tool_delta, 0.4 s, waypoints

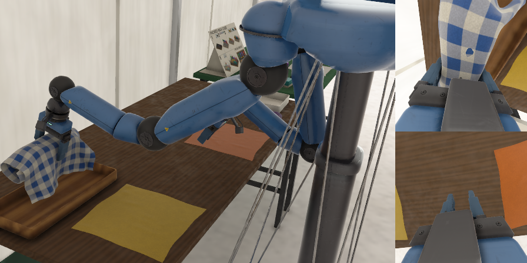R 79 718 1613, -45 87 22, 44 0 90, 36. L -418 677 1346, -24 96 11, 87 27 -41, 81. Base. Camera 1632, 3 40 92, 100 -7 0

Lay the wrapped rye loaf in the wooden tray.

R500499499 L499499500500500500497 B508516500
